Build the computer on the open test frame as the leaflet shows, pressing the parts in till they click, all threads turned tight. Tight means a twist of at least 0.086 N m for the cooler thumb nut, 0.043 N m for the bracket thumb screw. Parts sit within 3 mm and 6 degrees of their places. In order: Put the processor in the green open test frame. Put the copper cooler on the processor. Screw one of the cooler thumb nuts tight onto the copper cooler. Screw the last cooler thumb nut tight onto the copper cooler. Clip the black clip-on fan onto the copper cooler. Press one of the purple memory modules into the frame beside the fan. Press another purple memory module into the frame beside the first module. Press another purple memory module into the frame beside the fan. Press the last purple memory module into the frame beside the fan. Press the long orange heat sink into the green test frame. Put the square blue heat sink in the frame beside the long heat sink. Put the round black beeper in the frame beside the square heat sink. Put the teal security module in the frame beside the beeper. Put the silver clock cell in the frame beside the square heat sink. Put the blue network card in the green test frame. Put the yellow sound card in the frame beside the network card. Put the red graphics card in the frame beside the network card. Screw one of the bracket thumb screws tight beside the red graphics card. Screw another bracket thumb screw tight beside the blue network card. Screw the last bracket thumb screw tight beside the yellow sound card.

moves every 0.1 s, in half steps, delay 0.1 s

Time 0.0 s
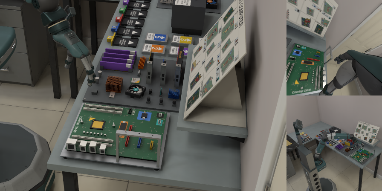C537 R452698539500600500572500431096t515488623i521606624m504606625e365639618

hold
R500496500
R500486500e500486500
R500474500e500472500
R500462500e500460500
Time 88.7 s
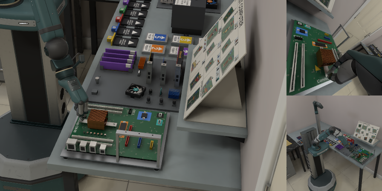C537 R449747548500600500555500416004t515534624i516561625m507545569e400625616

Rt498497500i503503500
Rt491500500i508500500
R497500499t488504500i512496500
Rt489506500i511495500
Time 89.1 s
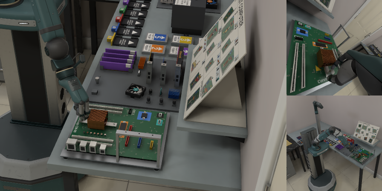C537 R449747549500600500555500416008t511531624i521563624m507545569e400625616

Rt496507500i505495500
R504500501t504510499i499493499
Rt508512498i495490497
R501502502t510507499i495492498
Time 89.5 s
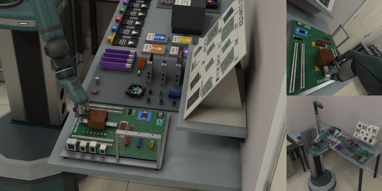C537 R449747548500600500555500416000t506539624i527556624m507545569e400625616

hold
Rt510507498
Ri496493497
R498502501t511508497i496492496
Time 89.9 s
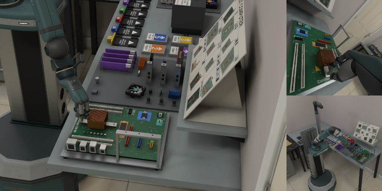C537 R449747548500600500555500416000t507538624i524557625m507545569e400625616

Ri495492496
Rt511510496
Rt510511496i497490496
Rt509512496i498489496
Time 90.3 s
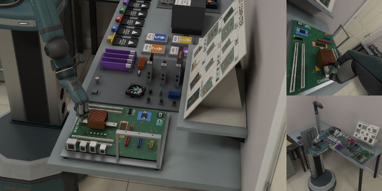C537 R449747548500600500555500416002t512535624i519560625m507545569e400625616

Rt505499500i498501500
Rt504497500i499503500
R503500501t503495500i500505500
Rt499497500i501503500
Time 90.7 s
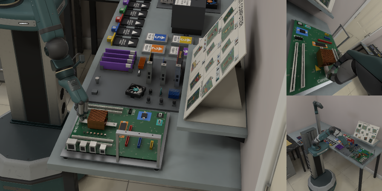C537 R449747549500600500555500416006t517533624i516562625m507545569e400625616

Rt493499500i506501500
R497498499t488503500i510498500
Rt488506500i512495500
Rt493507500i507495500
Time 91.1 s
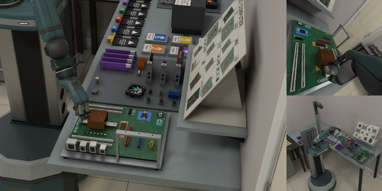C537 R449747549500600500555500416006t508532625i523562625m507545569e400625616

R503502501t501508499i501494499
Rt507511498i496491497
Rt509511498i495490497
Rt510506499i496493498
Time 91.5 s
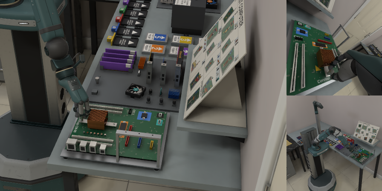C537 R449747549500600500555500416000t506540624i526556624m507545569e400625616

R500500500
Rt510506498i496493497
Rt510507497i495492496
Rt511508497
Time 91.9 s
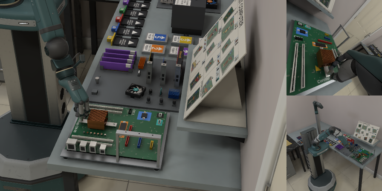C537 R449747549500600500555500416000t508538624i524557625m507545569e400625616

Ri496491496
Rt511511496i497490496
R498500501
Ri499489496
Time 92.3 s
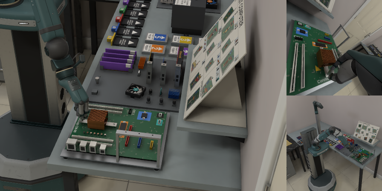C537 R449747548500600500555500416002t513535624i518560625m507545569e400625616

R501500502t503499500i498502500
Rt502496500i498505500
Rt501496500i500505500
Rt496497500i504503500
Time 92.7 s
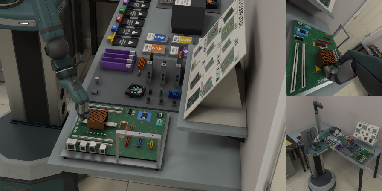C537 R449747549500600500555500416008t517532624i515564625m507545569e400625616

Rt490500500i509499500
R497500499t488504500i512495500
Rt490507500i509494500
R502500499t498508499i504495499
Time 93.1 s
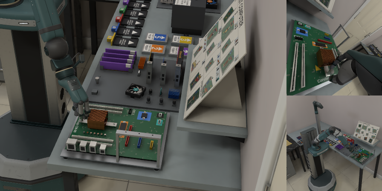C537 R449747549500600500555500416005t506533625i526560624m507545569e400625616

Rt505510498i498492498
Rt509511498i495490497
Rt509507499i495492498
Rt509506499
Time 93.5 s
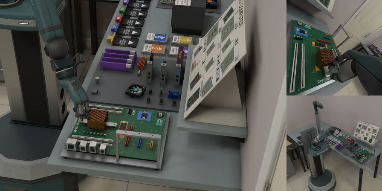C537 R449747548500600500555500416000t506540624i526556624m507545569e400625616

Rt510506499i496493497
Rt510507498
Rt511508497i496492496
Rt511509497i496491496
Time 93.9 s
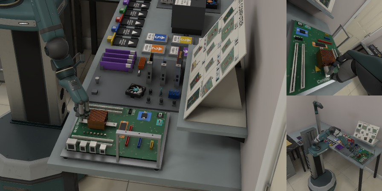C537 R449747548500600500555500416000t508538624i523558625m507545569e400625616

Rt511510496i496490496
Ri497490496
Rt509512496
Rt504499500i498501500
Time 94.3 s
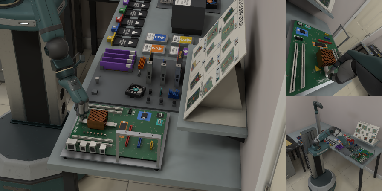C537 R449747548500600500555500416002t514535624i517560625m507545569e400625616

Rt504497500i499504500
Rt503496500i499505500
Rt498497500i502503500
Rt492499500i507501500
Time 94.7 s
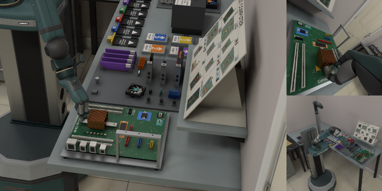C537 R449747549500600500555500416008t518531624i516564625m507545569e400625616

Rt487503500i511497500
Rt488506500i511495500
R500500500t494507500i506495500
R503502501t502509499i500493499
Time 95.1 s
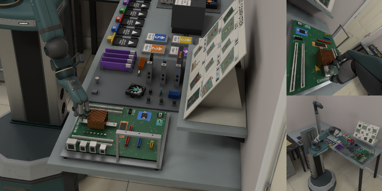C537 R449747548500600500555499416003t504534625i527559624m507545569e400625616

Rt508511498i496490498
Rt509511498i495490497
Rt510506499i496493498
hold
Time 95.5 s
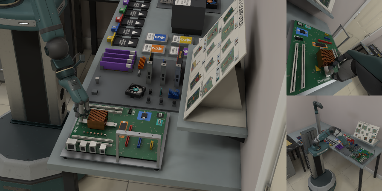C537 R449747549500600500555500416000t506540624i525556625m507545569e400625616

Rt511506498i496493497
Ri496493496
R498502501t511508497i495492496
Rt511510496i496491496
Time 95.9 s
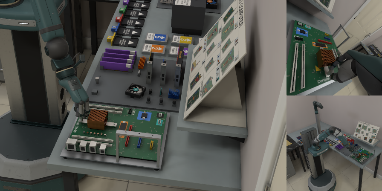C537 R449747549500600500555500416000t509537624i522558625m507545569e400625616

Ri496490496
Rt509512496
hold
R500500500t503498500i499502500
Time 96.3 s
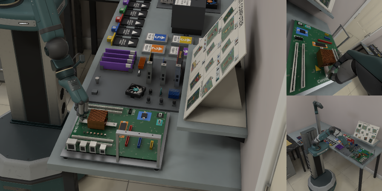C537 R449747549500600500555500416002t515535624i516560625m507545569e400625616

Rt502495500i499505500
Rt501495500i501505500
Rt495498500i505502500
Rt489502500i510499500
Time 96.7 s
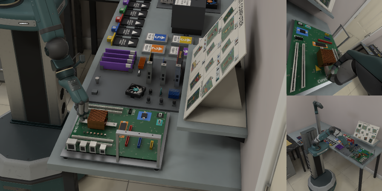C537 R449747549500600500555500416009t516530624i517565625m507545569e400625616

Rt487505500i511495500
Rt491507500i508494500
Rt499508499i502494499
Rt506511498i497492498
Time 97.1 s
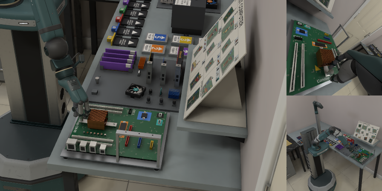C537 R449747548500600500555499416000t504537625i527557624m507545569e400625616

Rt509511498i495490497
Rt510506499i496492498
Ri497493498
Rt510506498i496493497
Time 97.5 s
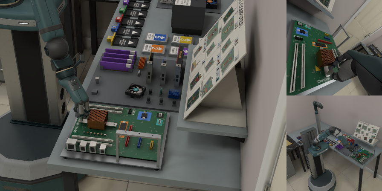C537 R449747548500600500555500416000t507539624i525557625m507545569e400625616

Rt510507497
Rt511508497i496492496
Rt511509497i496491496
Rt511510497i496491496
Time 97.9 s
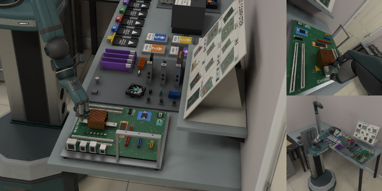C537 R449747548500600500555500416000t509537624i521559625m507545569e400625616

Ri497490496
R501500502t509512496
Rt505499500i498501500
Rt504496500i499504500
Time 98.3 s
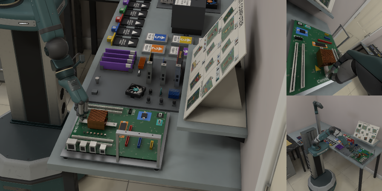C537 R449747548500600500555500416003t514535624i516561625m507545569e400625616

Rt503495500i499505500
Rt498497500i503503500
Rt491500500i508500500
R497500499t488504500i512496500
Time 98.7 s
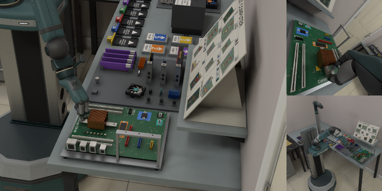C537 R449747549500600500555500416009t515530625i517565625m507545569e400625616

Rt489506500i511494500
Rt496507500i505495500
Rt504510499i499493499
R503502501t509512498i495490497
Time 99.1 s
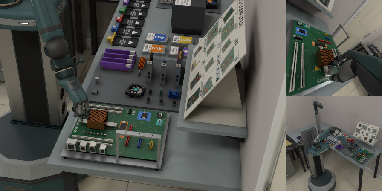C537 R449747548500600500555499416000t504537625i528557625m507545569e400625616

Rt510507498i495492497
hold
Ri496493497
Rt510507498i496493497
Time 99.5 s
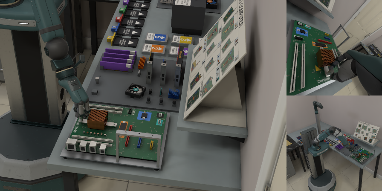C537 R449747548500600500555500416000t507539624i525557625m507545569e400625616

Ri496492496
Rt511509497i496491496
Rt511510496i496491496
Ri496490496
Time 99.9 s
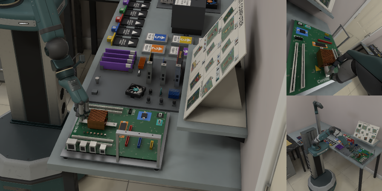C537 R449747548500600500555500416000t510536624i521559625m507545569e400625616

Rt510511496
Rt506511497i500489497
Rt504506498i500494498
Rt503498499i500502499
